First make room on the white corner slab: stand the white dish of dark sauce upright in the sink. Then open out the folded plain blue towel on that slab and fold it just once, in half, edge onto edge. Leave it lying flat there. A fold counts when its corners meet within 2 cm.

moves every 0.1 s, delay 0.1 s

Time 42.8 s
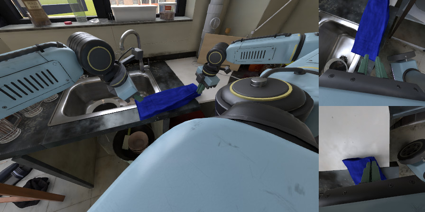C546 R553595373494598516534517407003e607519314 L480568333529587539548522415020e420526251

hold
R499495501
R498488502
R495480504e501503500
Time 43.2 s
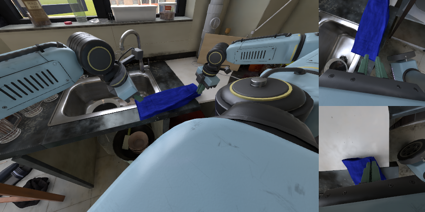C546 R553594373494599516534517407003e607518314 L480568333529587539548522415020e420526251

R493473506
R491471509501499501500
R490471511502497501500
R488473514503496501500
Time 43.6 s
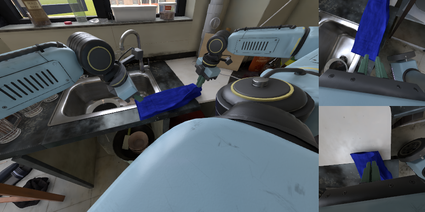C546 R550583375494598516534518408003e607519315 L480568333529587539548522415020e420526251

R486475516504495502500
R485479518504496502500
R484484519503497501500
R482492521
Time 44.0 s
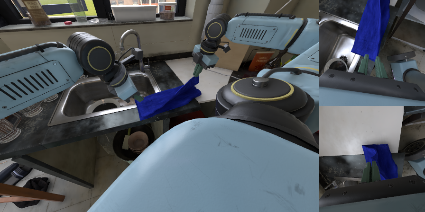C546 R545572382490597521539523411003e604519319 L480568333529587539548522415020e420526251

R482498522
R483504520
R485508517
R489508512
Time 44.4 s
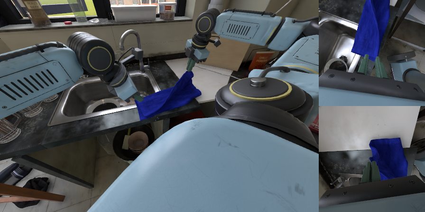C546 R537571390490597521541524412003e598521329 L480568333529587539548522415020e420526251

R493507507
R497505503
hold
hold
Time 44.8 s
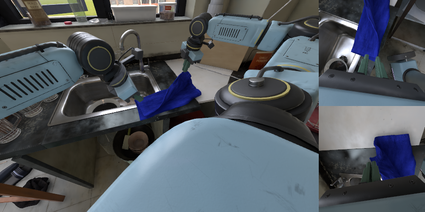C546 R534574394490597522541524412003e595523333 L480568333529587539548522415020e420526251

hold
L502506501500500497500
L504513501498501495507
L507523503496502491500
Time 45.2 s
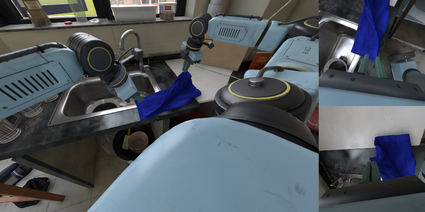C546 R534574394490597522541524412003e595523333 L481569333531587539549521415020e420527251

L512531505495502488507
R500500501 L513535505495503486500e507534502
L513536504495503486500
L511533504495502488500
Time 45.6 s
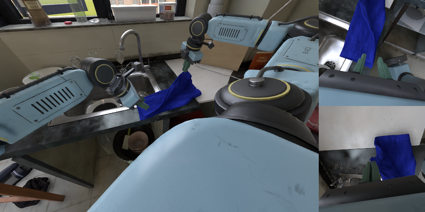C546 R534574394490597522541524412003e595523333 L485582335546583532548507412034e422539253

L508528503496502491500
L504521502
L501516501500500499500
L501511500
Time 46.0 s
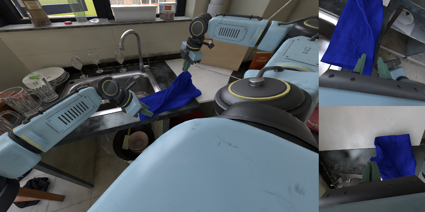C546 R534574394490597522541524412003e595523333 L488594336558577526546496411034e427551253

L500507500
hold
hold
L499504501499500500493
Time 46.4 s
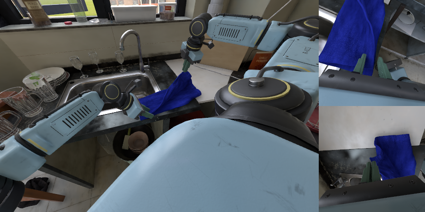C546 R534574394490597522541524412003e595523333 L488597337558577526546496411034e428553253

L499503502499500500486
L499503501
L499503501499500500491
R500500500 L499503502
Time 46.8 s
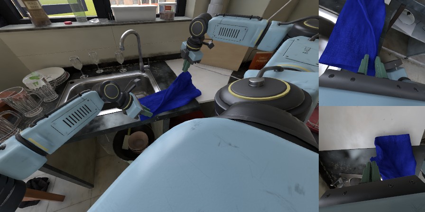C546 R534574394490597522541524412003e595523333 L488597337558577526546496411020e428553253

L499503502499500501497
L498503502
L498502502500500501495
L498502502
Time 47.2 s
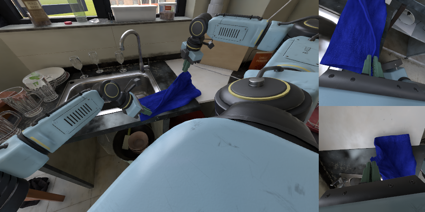C546 R534574394490597522541524412003e595523333 L488597338558577526546496411006e429553254

hold
hold
L498503501
hold
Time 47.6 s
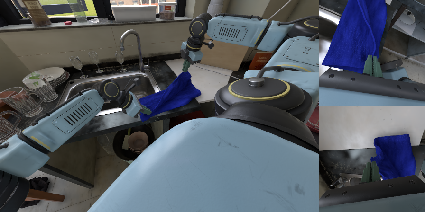C546 R534574394490597522541524412003e595523333 L487597339558577526545496411003e429553254

hold
hold
R501499500500499500500 L499499501500498501500
R503498500500497500500 L499494501500497502500
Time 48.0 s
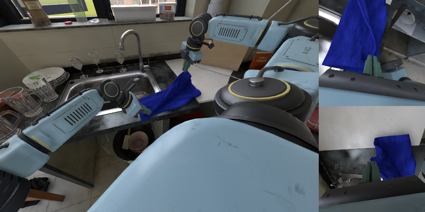C546 R534574394490597522541524412003e595523333 L487597339558577526545496411003e429553254

R506495499500496500500 L498485501501495504500e492484500
R508493497499495500500 L498477501502493506500e489476499
R510491496499492499500 L497468502503491507500e489470499
R513490496499491499500e506502493 L497462503504489508500
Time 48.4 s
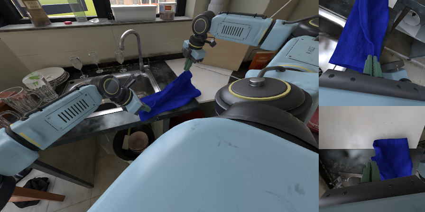C546 R536572394489597521545523414003e596522332 L487591339552579532552500415003e426547254

R515488495499491499500e507500491 L497458504504488509500
R514485494499491500500e507497490 L497457503504489509500
R514480492500494500500e508496488 L498456502504491509500
R514474489502497501500e510498485 L498455501504494508500
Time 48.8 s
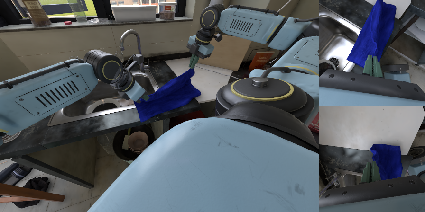C546 R542566391487598518557522421003e599522328 L486573340535583544564512424003e424530254

R514466486503500502500 L500454499504497507500
R515460483503504502500 L501453498504500506500
R515457480504506503500 L502453497503503505500
R515455478505507503500 L503454496503505504500
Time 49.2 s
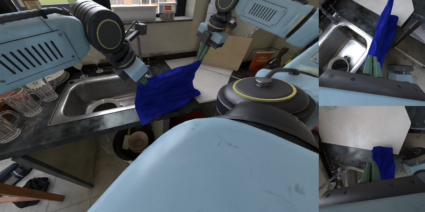C546 R548552385485596521556526421003e604520320 L485553340524583550566524429003e427516254

R516457476505508503500 L505457495503505504500e506474494
R518461474504508503500 L507461493503505504500e506476494
R520468473504508503500 L509467491504506503500
R519475473504508502500 L510475491504506502500
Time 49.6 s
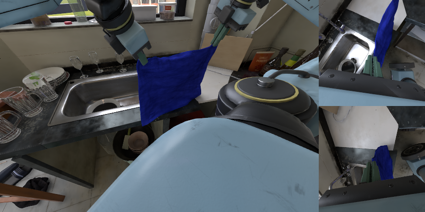C546 R556534375484594530546535418003e609518310 L488534337522583552559531426003e430505252

R515486479503506502500 L508486495503505501500
R511497488502505501500 L505498500503504500500
R505509501501504501500 L501509509503503500500
R499517511 L496517516504502499500
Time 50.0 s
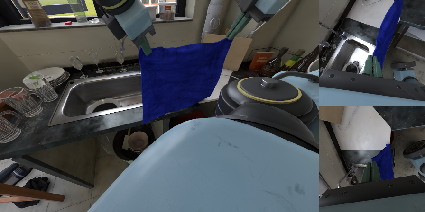C546 R563527366484592537536540416003e612518300 L491527335525580554553535423003e430503251

R494521521501501500500 L492521524506501498500
R489520528 L489521529508501497500
R486518532501500500500e493503524 L487518533511500496500
R486516534502500501500e492505525 L487516534513500495500
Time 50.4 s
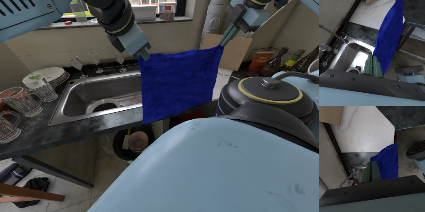C546 R560535374485591538534541415003e611520304 L488535345529575560552540425003e429511253

R488516532503500501500 L487516532514500495500
R489518529503501501500 L488518529514499495500
R490523525503501501500 L489523525513499495500e494527500
R492528521503500501500 L491528520511500496500e495526499
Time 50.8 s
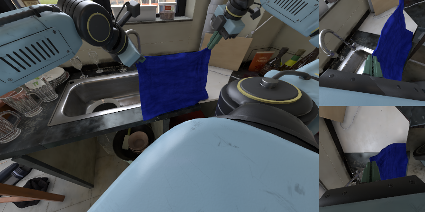C546 R555542388484590540534543416003e608521313 L483543359534559573556550434003e427523255

R495533514 L494533514508500497500
R497536507 L497536507505500498500
R500536499499500500500 L501536499501500499500
R503535492498500499500 L503536492496501500500
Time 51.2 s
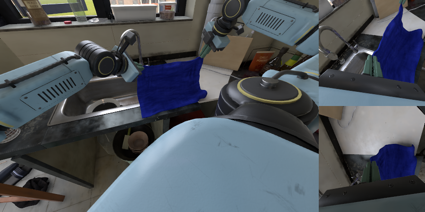C546 R552556394483589542533546418003e607523315 L480556365537548580559555440003e426534255

R507533485496500498500 L506533486491502501500
R508530480494500498500 L508530481487503502500
R509527476493500498500 L509527477486503503500e500498500
R510525475492500497500e504500489 L510525475485503503500e501496500
